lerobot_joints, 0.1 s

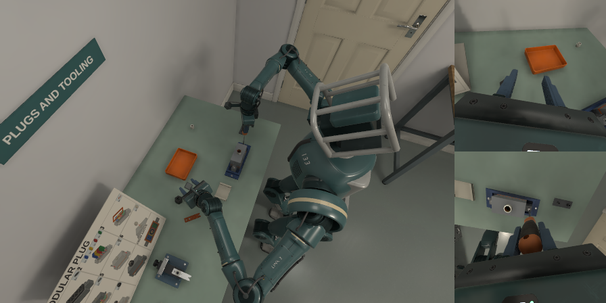R joints 105 40 -92 117 -77 93 54, 379 -128 207, 1 -2 -100, 39 -92 2, 33. L joints 55 64 -68 117 -135 38 36, 534 196 123, 71 -41 -57, -49 -87 1, 50. Torso joints 383. Base. Camera 257 521 1096, 15 -48 -86, -94 -33 2
{"right_j1.pos": 105.0, "right_j2.pos": 39.9, "right_j3.pos": -91.9, "right_j4.pos": 117.2, "right_j5.pos": -77.0, "right_j6.pos": 92.6, "right_j7.pos": 54.2, "right_grip.pos": 30, "left_j1.pos": 55.2, "left_j2.pos": 63.8, "left_j3.pos": -67.6, "left_j4.pos": 116.8, "left_j5.pos": -135.2, "left_j6.pos": 38.3, "left_j7.pos": 35.6, "left_grip.pos": 46, "t1.pos": 382.6, "forward.pos": 0.0, "left.pos": 0.0, "turn_left.pos": 0.0}

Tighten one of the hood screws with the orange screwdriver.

{"right_j1.pos": 105.9, "right_j2.pos": 39.9, "right_j3.pos": -93.9, "right_j4.pos": 117.1, "right_j5.pos": -76.4, "right_j6.pos": 90.8, "right_j7.pos": 80.7, "right_grip.pos": 0, "left_j1.pos": 55.4, "left_j2.pos": 63.7, "left_j3.pos": -67.6, "left_j4.pos": 116.8, "left_j5.pos": -135.0, "left_j6.pos": 38.5, "left_j7.pos": 35.4, "left_grip.pos": 46, "t1.pos": 381.5, "forward.pos": 0.0, "left.pos": 0.2, "turn_left.pos": 0.0}
